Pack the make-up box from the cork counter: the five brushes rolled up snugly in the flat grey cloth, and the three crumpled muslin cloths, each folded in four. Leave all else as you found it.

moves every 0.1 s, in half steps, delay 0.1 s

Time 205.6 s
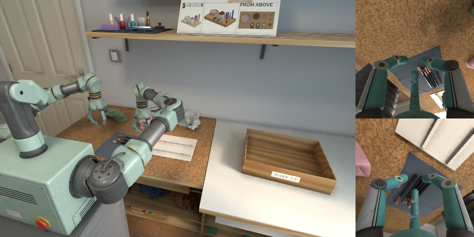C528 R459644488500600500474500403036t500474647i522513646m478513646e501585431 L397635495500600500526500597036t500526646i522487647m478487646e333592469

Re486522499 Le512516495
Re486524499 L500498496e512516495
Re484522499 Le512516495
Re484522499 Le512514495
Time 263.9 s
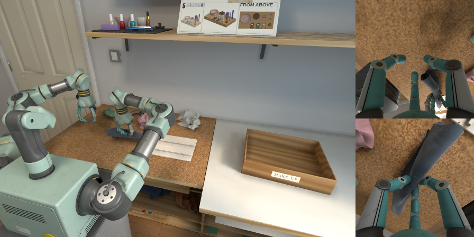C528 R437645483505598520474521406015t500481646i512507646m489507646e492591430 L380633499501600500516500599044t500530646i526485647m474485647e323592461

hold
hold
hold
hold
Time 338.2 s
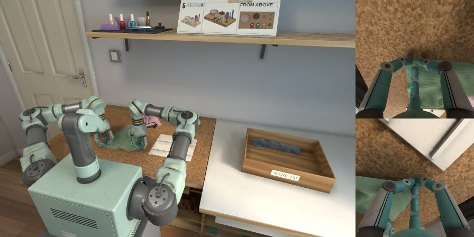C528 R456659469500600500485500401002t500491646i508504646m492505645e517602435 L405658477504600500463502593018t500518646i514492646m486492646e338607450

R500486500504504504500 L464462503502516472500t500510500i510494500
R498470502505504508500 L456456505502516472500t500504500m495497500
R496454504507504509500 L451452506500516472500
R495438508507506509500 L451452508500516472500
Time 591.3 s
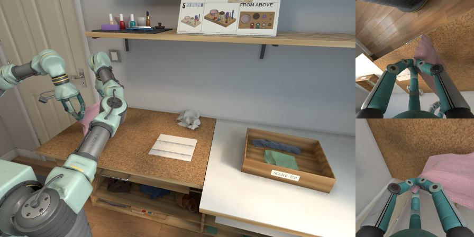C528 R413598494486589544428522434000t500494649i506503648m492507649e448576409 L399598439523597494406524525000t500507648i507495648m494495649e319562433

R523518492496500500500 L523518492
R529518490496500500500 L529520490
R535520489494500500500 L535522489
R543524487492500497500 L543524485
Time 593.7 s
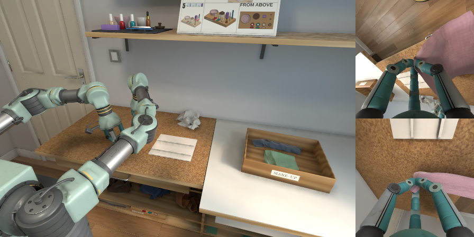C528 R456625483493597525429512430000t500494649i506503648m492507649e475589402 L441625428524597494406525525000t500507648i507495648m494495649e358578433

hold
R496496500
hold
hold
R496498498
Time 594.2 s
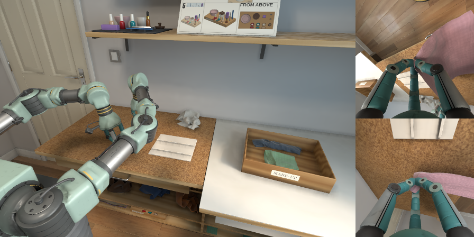C528 R456625483492597525429512430000t500494649i506503648m492507649e475589402 L442625428524597494406525525000t500507648i507495648m494495649e358578433

hold
hold
R511510493498500498500 L510510495
R525524490496500498500 L525524492500500498500
R533538488496500496500 L533538488
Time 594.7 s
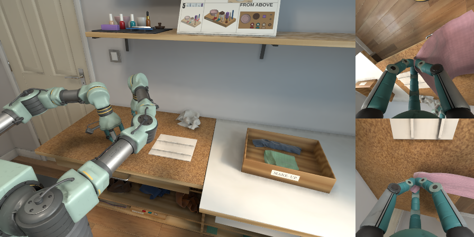C528 R458626482493597524429512430000t500494649i506503648m492507649e476590402 L443626428524597494406525525000t500507648i507495648m494495649e359579433

R531542490496500496500 L531542490
R523546492 L523546490498500498500
R519546493498500496500 L519548491
R517548493498502496500 L515548493
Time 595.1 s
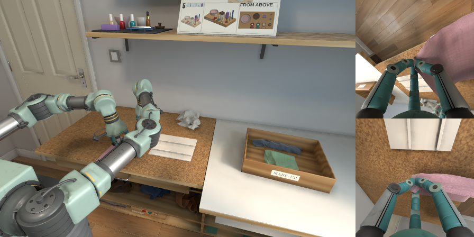C528 R462633481495597522430512430000t500494649i506503648m492507649e478593401 L448634426525597493407526525000t500507648i507495648m494495649e363583432

R515544493498502496500 L514544495
R510536495498500496500 L510536495500498498500
R504528496498500496500 L506528496
R494516500498500496500 L494520498500500496500
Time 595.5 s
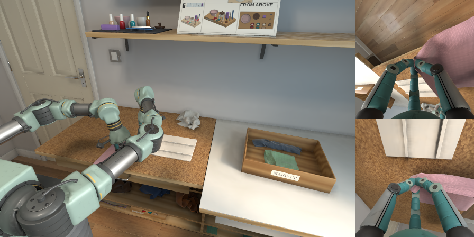C528 R466642481498598521430513430000t500494649i506503648m492507649e480599400 L451642426526596493407527524000t500507648i507495648m494495649e365590432

R484512501498500496500 L484512501
R472506504498500496500 L469506506498500496500
R461504507498500496500 L461504507498500496500
R453502509 L453504511498500496500
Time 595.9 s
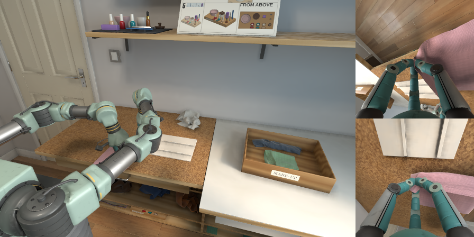C528 R463644481499598520430514430000t500494649i506503648m492507649e478599401 L448644426528596493407529524000t500507648i507495648m494495649e363592434

R449502510500500496500 L451504510500500496500
R447504510500502496500 L447504510
R445504512500502494500 L445504512500500498500
R443506512 L441506512498500498500
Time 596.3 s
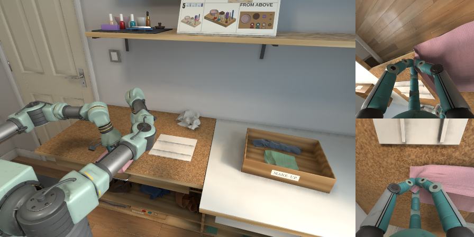C528 R454645483502598520430515430000t500494649i506503648m492507649e473599404 L440645428530595493408531524000t500507648i507495648m494495649e354594437

R439506513502500496500 L439506513
R441508512502500496500 L441506514498500498500
R443508510502500496500 L445506512500500498500
R451506508502500496500 L451506510
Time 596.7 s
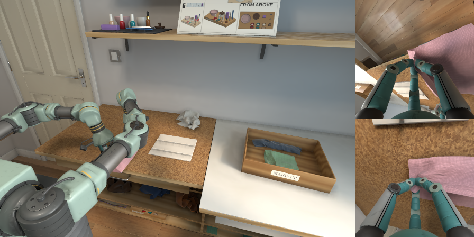C528 R443647486505598520430518431000t500494649i506503648m492507649e464600408 L429647431531595492408532524000t500507648i507495648m494495649e341596441

R455506509502500496500 L455508509500500498500
R459506507504500496500 L461508507
R461506507504500496500 L463508507
R467506506504500496500 L465506505
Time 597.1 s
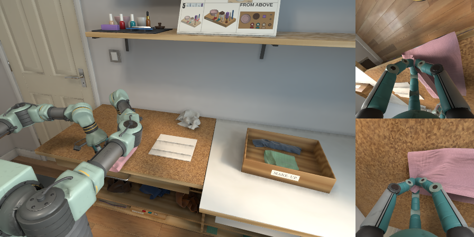C528 R437648488506597522430520431000t500494649i506503648m492507649e459600410 L422648433532594492409533524000t500507648i507495648m494495649e334598442

R469506506504500496500 L467506506
R474508504504500494500 L472506504500500498500
R478506502 L478506504
R484504501 L486504501
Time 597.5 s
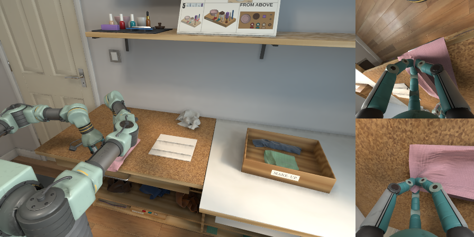C528 R432650489509597524431523432000t500494649i506503648m492507649e455601411 L417650435533594492409534524000t500507648i507495648m494495649e329599442

Re490490501
hold
hold
hold
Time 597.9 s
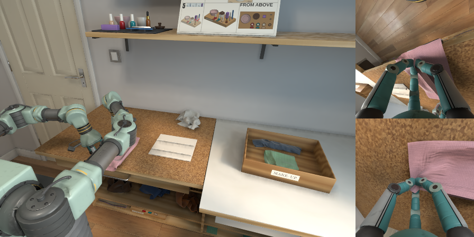C528 R430651490510597524431524432000t500494649i506503648m492507649e454601411 L416651435533594492409534524000t500507648i507495648m494495649e326600442

R494500500502500502500 L490500501500500504500
R488502501502500504500 L482502503501500508500
R482506503504500506500 L478504504503500510500
R482506503504500506500 L478506504503500510500
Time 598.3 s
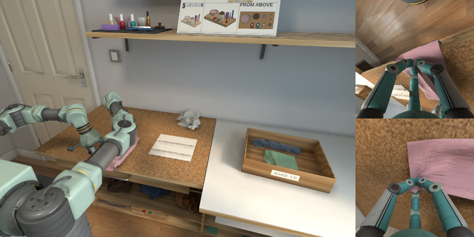C528 R429651490508597525431523432000t500494649i506503648m492507649e454601412 L414651435531595492408532524000t500507648i507495648m494495649e326599442

R484508503503498508500 L480506504503500512500
R486508503 L482506503503500512500
R486508503502498506500 L484506503
R486508503502500504500 L484508501501500508500
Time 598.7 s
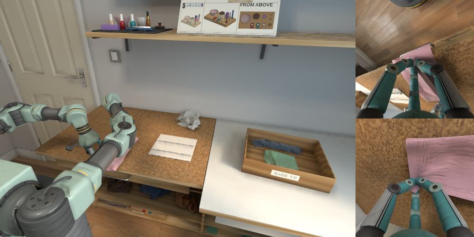C528 R426653491504596526430521432000t500494649i506503648m492507649e453603412 L410653437524597494406525525000t500507648i507495648m494495649e326597442

R488506501502500504500 L486508503502500506500
R490506501502500504500 L488508501502500506500
R492506501502500504500 L488508501502500506500
R492508499502500504500 L490506501502500506500
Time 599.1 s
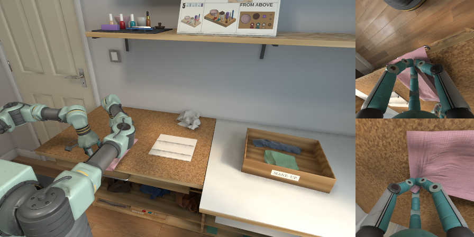C528 R423655492501596527430520432000t500494649i506503648m492507649e451605412 L408655437520598495405521525000t500507648i507495648m494495649e326596442

R492508499502500504500 L490506501502500506500
R494510500502500504500 L492506499502500504500
hold
L498502498502500502500
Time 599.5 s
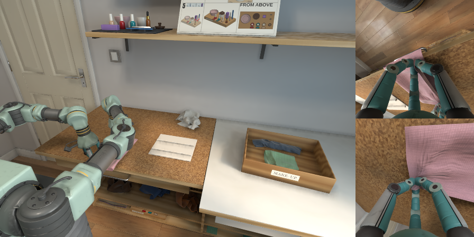C528 R422656493499596527429519432000t500494649i506502648m492508649e451606412 L406656438517598495405518525000t500507648i507495648m494495649e326596442

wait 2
R500500496
Li483511489m518512488
Rt500508494i490496493m511490491 Lt500492494i490507492m510508492
Rt500493497i505504497m497498496 Lt500507498i504499497m496499497
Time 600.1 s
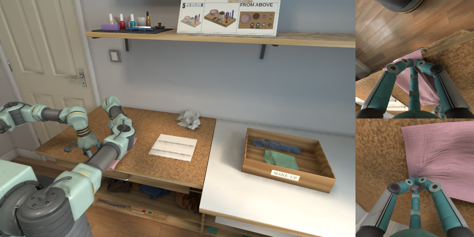C528 R422656493499596527429519432000t500494649i506502648m492508649e451606412 L406657438517599496405517525000t500507648i507495648m494495649e326596442

Rt500483498i514510499m487504498 Lt500516498i513493498m486493498
Rt500483499i516512501m485506499 Lt500517499i515492499m484492499
Rt500488500 Lt500512500i512494501
Ri506503500m495503500 Lt500504501
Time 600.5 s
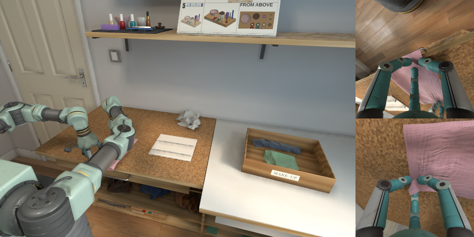C528 R422657493499596527429519432023t500480647i516509646m483510646e451606412 L406657438517599496405517525023t500521646i516490646m484490646e326596442

Ri502501500 Li502499501m498499501
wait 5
L498498498
hold
R498496498
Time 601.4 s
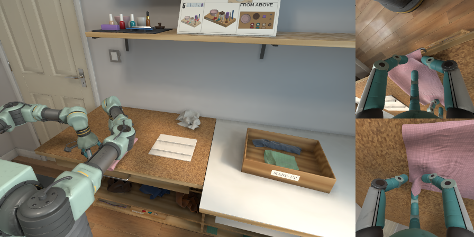C528 R422657493499596527429519432035t500475646i522513647m478512646e451606412 L406657438517599496405517525035t500525647i522487647m478487647e326596442

hold
L498498498
Rt500497500i502501500m498502500 L498496500t500503500i502499500m498499500
R496494498 L496494500
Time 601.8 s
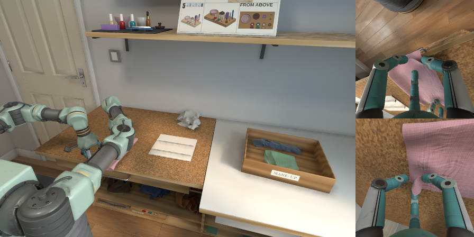C528 R422657493499596527429519432035t500475646i522513647m478512646e451606412 L406657438517599496405517525035t500525647i522487647m478487647e326596442

R492490499i502501500m498501500 L494490500
R488484501 L490484497
R486478501 L486478497
R488472501 L484472497
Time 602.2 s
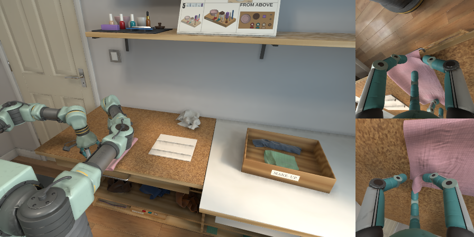C528 R420655494499596527429519432040t500472646i524514647m476514646e449605413 L404655438517599496405517525039t500528647i524486647m476486647e324595442

R490470499t500496500i504502500m496502500 L482470497t500503500i503498500m497498500
R494466498t500495500m495503500 L482466497t500505500i505497500m495497500
R496462494i504502500 L482462495
R499454490m498501500 L482454493
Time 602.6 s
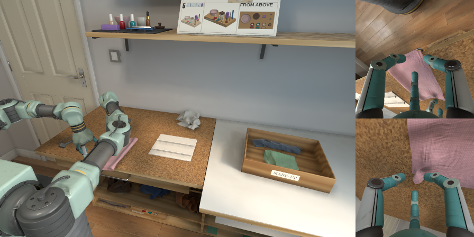C528 R419650494499596527429519432047t500468646i527516647m472516647e447602413 L401650438517599496405517525047t500532647i527484647m473484647e322592441

R501450486 L481450493
R503442482 L479444490
R503442480 L481444491
R503456484 L486456493
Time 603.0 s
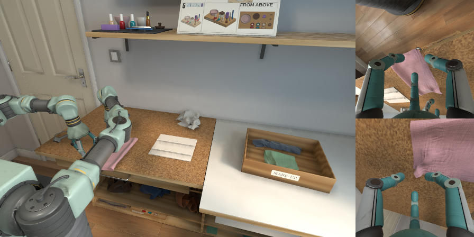C528 R419640492499596528429519432050t500467646i529516647m471516647e450596412 L397640437517598496405517525050t500533647i529483647m471483647e318586440

hold
hold
hold
hold
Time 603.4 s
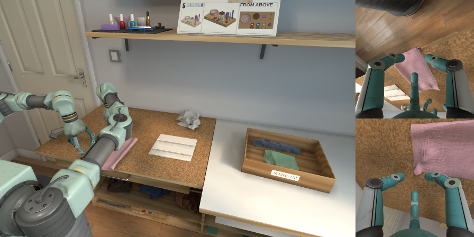C528 R419638491499596527429519432050t500467646i529516647m471516647e450594412 L396638436517599496405517525050t500533647i529483647m471483647e317584440

hold
R500496494
hold
hold
hold
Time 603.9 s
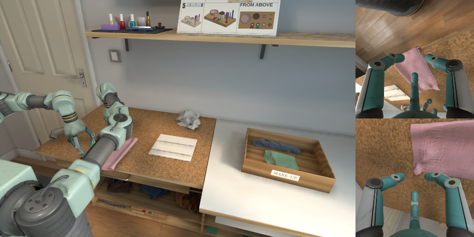C528 R419638491499596527429519432050t500467646i529516647m471516647e450594412 L396638436517599496405517525050t500533647i529483647m471483647e317584440

R507496488500490498500t500497500i502501500m498501500 L494496498504512498500t500503500i502499500m498499500
R513496481502480498500 L488496495508526497500
R520496473504472496500t500498500i502501500m498501500 L484496495510536495500
R522496472504470496500 L484496495510540495500
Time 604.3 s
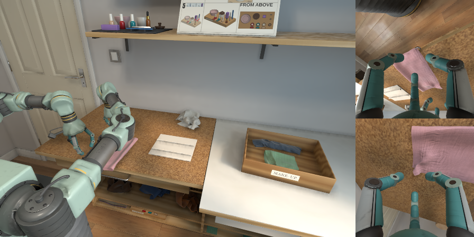C528 R420638489498596528434520427054t500465646i530517647m470517647e453594412 L395638436518598497408518534054t500536647i530483647m470482647e316584440

R520496471504470494500 L484496495510540495500
R520496473502472496500 L484496495512540495500m500500499
R518496473502472496500 L484496497512540495500
R518496473502472496500 L486496497512540495500
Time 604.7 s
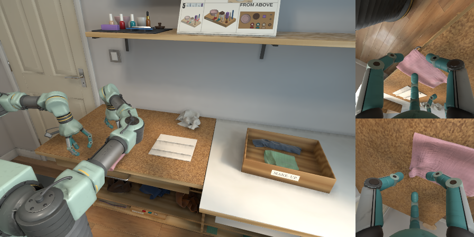C528 R424637484495595530451523416055t500464646i531518647m469518647e464595408 L392637436521598499421517559055t500536647i531482647m470482646e310583439

R518496471504470494500 L486496495510540497500
R518498469504470494500 L486496495510540497500
R518498469504470496500 L486496495510540495500
R518498471502472496500 L488496495512540495500
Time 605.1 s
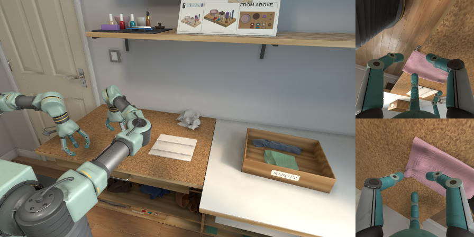C528 R427637480493595531465527410055t500464646i531518647m469518647e469596406 L390637436523597500436515575055t500536647i531482647m470482646e307583438

R516496471502472496500 L488498495512540495500
R514496469502472494500 L488498495512540495500
R516496469504470494500 L488498495510540495500
R516498469504470496500 L488496495510540495500
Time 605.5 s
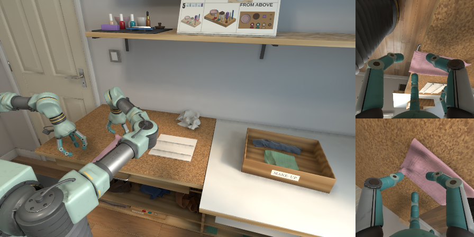C528 R430637475490594531484530406055t500464646i531518647m469518647e478596402 L388637435527596501460510591055t500536647i531482647m470482646e302583437

R516498469504470496500 L490496495510540495500
R514498469504472496500 L492498495512540495500
R514498469502472496500 L492498495512540495500
R514498469502472496500t500497500i503502500m497502500 L492498495512540497500t500503499i503498499m496498500
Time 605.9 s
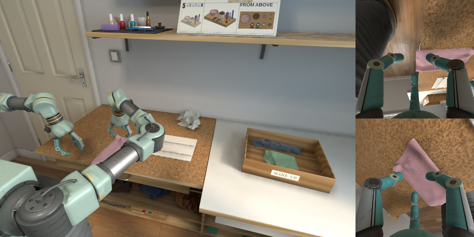C528 R432637471487594532500532405055t500464646i531518647m469518647e482596399 L387637435529596501480505598055t500536647i531482647m470482646e300584436

R514498467506472496500 L492498495514538495500t500505499i504497499m495497500
R515498465510472497500t500497500 L494498496517538493500t500504500i504498500
R515498463512472499500 L494500496519536493500
R515500463512472499500 L494500496521536494500
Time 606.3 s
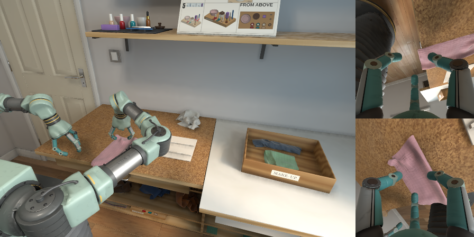C528 R435637465484593533517536408062t500461646i534519647m466519647e488597394 L386637434533594502504497600064t500540647i534480647m465480646e297584435

R515500463512472499500 L494502496521536494500
R515502461512472499500 L494502494521538494500
R515502459512472499500 L494502494521538494500
R515502459512472499500 L494502494521538494500
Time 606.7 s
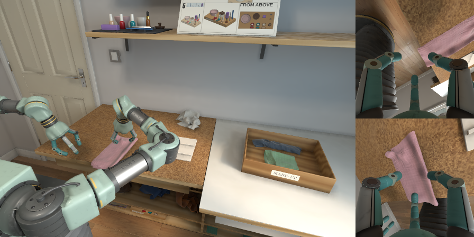C528 R437638459479590537532542415062t500461646i534519647m466519647e496600388 L385638434537593506525484595065t500541647i535480647m465480646e293585434

R515502459512472499500 L492504495521536494500
R513504459512470499500 L494504496521538492500e477506490
R513506459512470499500 L494504496521538492500
R511504461512474497500 L494504496519536493500
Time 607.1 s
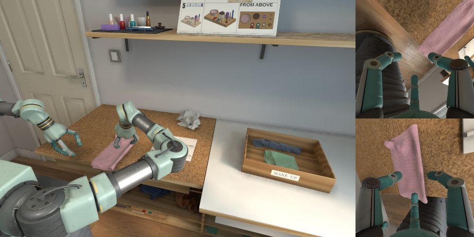C528 R440639452473588539546548425062t500461646i534519647m466519647e502602380 L384639433543590508545471584065t500541647i535480647m465480646e289587433

R508502471508482499500 L496502496512524495500
R503500484
hold
hold
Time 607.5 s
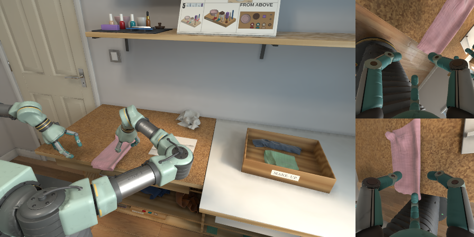C528 R441639448469586540554551433062t500461646i534519647m466519647e506604375 L384639433547588508555464575065t500541647i535480647m465480646e286587431

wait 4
R498498500
hold
hold
hold
R503500486504490498500 L498500498508512499500
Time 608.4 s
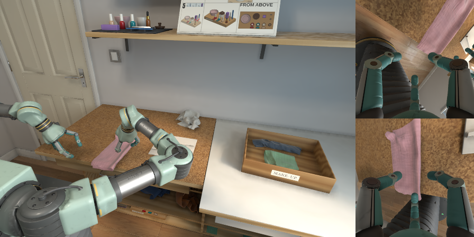C528 R441639448469586540554551433062t500461646i534519647m466519647e506604375 L384639433547588508555464575065t500541647i535480647m465480646e286588431

R506502472508480499500 L496502498514526495500
R509504463512474499500 L496506496519534493500
R509506463512472499500 L496506496521538494500
R507506464512472499500 L496506496521538494500
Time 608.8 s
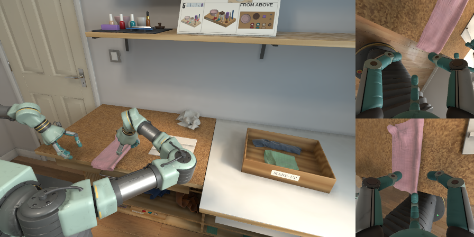C528 R442640444465585541561553442062t500461646i534519647m466519647e509606371 L383640433550586508564457564065t500541647i535480647m465480646e284589431

R505506466512472499500 L496506498521538494500
R502506468512472499500 L496508498521536494500
R500506472514472499500 L498508498521536492500t500504500i504498500m497498500
R498506474514474497500 L498506498523534492500i504497500m496498500
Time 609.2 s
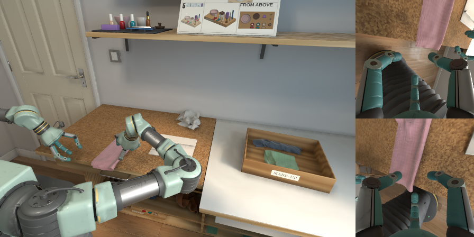C528 R442642438459582541571556457062t500461646i534519647m466519647e512608364 L383642433555583507574448542065t500541647i535480647m465479646e281591429

R498508474516476497500 L498506498527532494500
R496508472518478497500 L500508498529530494500
R496510472518478497500 L502510498529530494500t500501500
R496508472518478497500 L502510498529528494500
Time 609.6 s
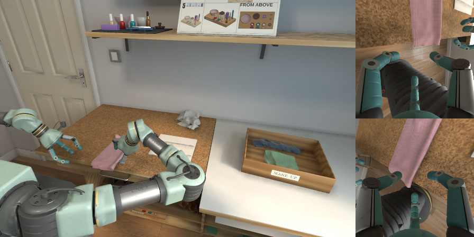C528 R442643434454578542577559474062t500461646i534519647m466519647e515610359 L383643433560580508578440518073t500544647i539478647m461478646e278594428

R496510474518480497500 L502510498529528494500
R496510476518480497500 L502510496529528492500e488510493
R496512476518480497500 L504512498529528492500
R496512476520480497500 L504512496531528492500
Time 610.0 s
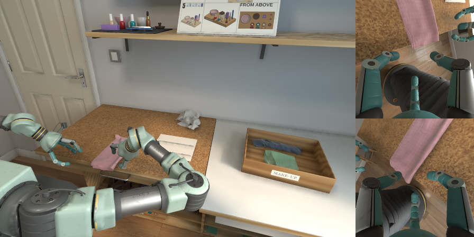C528 R441646429450574545580559492062t500461646i534519647m466519647e517613351 L384646433565575511576436490074t500545647i539477647m461478646e276596426

R496512476520480497500 L506514498531528494500
R498512478518478497500 L506514498529528494500
R497512482518478497500 L506516498529528494500
R497514486518478497500 L508514499529528494500
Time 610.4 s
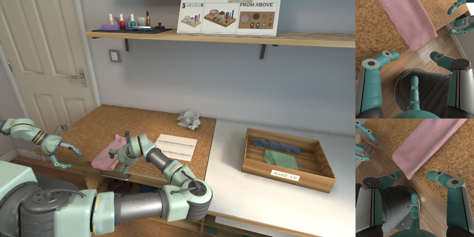C528 R441648426446570547581558507062t500461646i534519647m466519647e519615347 L385648433569571512571436469074t500545647i539477647m461478646e275598426

R497514486518480497500 L508516499529530494500
R499514490518480497500 L508516499529530492500
R499514492518480497500 L508518501529528492500
R498514496518482495500 L508518501527524494500
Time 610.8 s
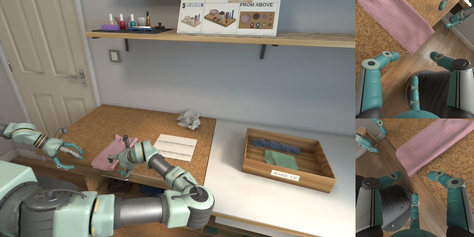C528 R440650424441566547580555524062t500461646i534519647m466519647e519616342 L387651433574566511561441446074t500545647i539477647m461478646e274601425

R496514498518484495500 L510518503524518496500
R494514500518488495500 L514520503520516496500
R490516501516488495500 L516520507520514496500e515512509
R488516501516488495500 L519522509520514496500e519512511
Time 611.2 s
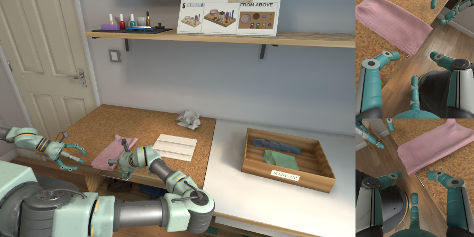C528 R440653424438562549579549537062t500461646i534519647m466519647e519618340 L389654434577562512552448432074t500545647i539477647m461478646e274605426

R486516503516488495500 L519524511520514496500e519514511
R486516505518488497500 L521524512520516496500e517524509
R486516505516488497500 L519526511518514495500e515522509
R490510503 L514516507514510497500e516516507
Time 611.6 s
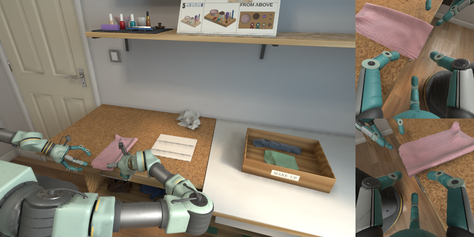C528 R437656425436558550577543548062t500461646i534519647m466519647e519621340 L393659436580559512544456422074t500545647i539477647m461478646e277607427

R494504502506496498500 L506508502
hold
hold
hold
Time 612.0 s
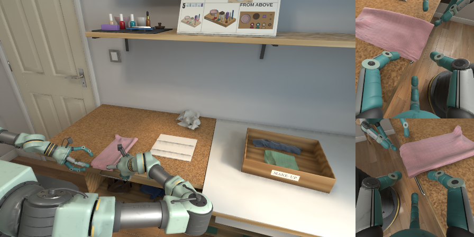C528 R437657426435557550576541551062t500461646i534519647m466519647e518622341 L394661437581557512541460418074t500545647i539477647m461478646e278609428

L516498501
L532500502
R500498498 L544500503
L542500503
L538498503
